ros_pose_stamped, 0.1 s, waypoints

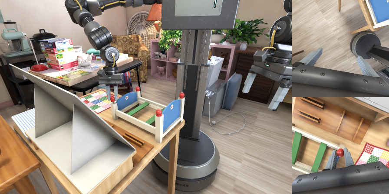R 435 -344 127, 20 5 -98, 26 -97 0, 23. L 474 245 230, 8 -15 -99, -89 -45 0, 110. Base. Camera 1055 44 491, -84 -29 -46, -31 95 -3
right_pose: {position: {x: 0.4345, y: -0.3445, z: 0.1269}, orientation: {x: -0.986, y: -0.129, z: -0.102, w: 0.012}}
right_gripper: {position: 0.0227}
left_pose: {position: {x: 0.4736, y: 0.2450, z: 0.2305}, orientation: {x: 0.847, y: -0.524, z: 0.073, w: 0.046}}
left_gripper: {position: 0.1100}
base: {forward: 0.0000, left: 0.0000, turn_left: 0.000}

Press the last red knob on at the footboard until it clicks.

right_pose: {position: {x: 0.4345, y: -0.3455, z: 0.1259}, orientation: {x: -0.986, y: -0.129, z: -0.103, w: 0.013}}
right_gripper: {position: 0.0000}
left_pose: {position: {x: 0.4732, y: 0.2442, z: 0.2306}, orientation: {x: 0.847, y: -0.524, z: 0.073, w: 0.045}}
base: {forward: -0.0001, left: 0.0000, turn_left: 0.000}
